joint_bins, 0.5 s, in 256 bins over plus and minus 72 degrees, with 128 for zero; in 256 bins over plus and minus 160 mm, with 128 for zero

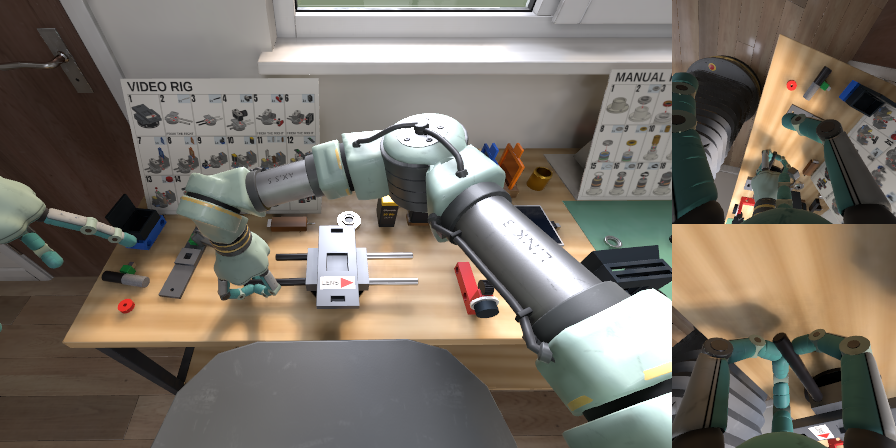R joints 87 -12 -105 82 -118 94 -57, 401 147 26, 0 -6 -100, 55 -83 5, 8, tips 0 -11 129, 17 8 133, -7 0 128. L joints 117 78 -107 123 -120 118 55, 356 399 191, 0 0 -100, 64 77 0, 120, tips 0 6 145, 86 -49 137, -86 -49 138. Torso joints 294. Base. Head -1 49. Camera 103 2 566, 65 -1 -76, -2 -100 0

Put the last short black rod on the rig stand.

128 129 129 130 127 130 128 0 128 128 128 128 128 128 128 128 128 129 128 128 128 128 130 127 215 128 128 128 128 128 128 128 128 128 124 128 128 128 128 128
